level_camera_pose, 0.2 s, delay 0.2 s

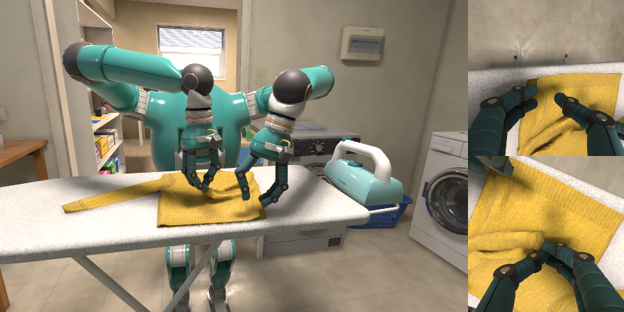R -67 237 578, 5 100 2, -80 5 -60, 0, tips 0 -3 144, 12 2 146, -12 5 147. L 52 237 518, -26 96 -4, -95 -27 -14, 23, tips 0 21 145, 12 -20 146, -12 -19 146. Camera 1165, 1 28 96, 100 -2 0
R483559394505600502420505440000t500500500i500500500m500500500 L513559380474596496405473486023t500500500i500500500m500500500

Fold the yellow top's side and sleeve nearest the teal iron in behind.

R482560394505600501421504439000t500524484i500481489m500477487 L512560379474596495405473485024i500499500
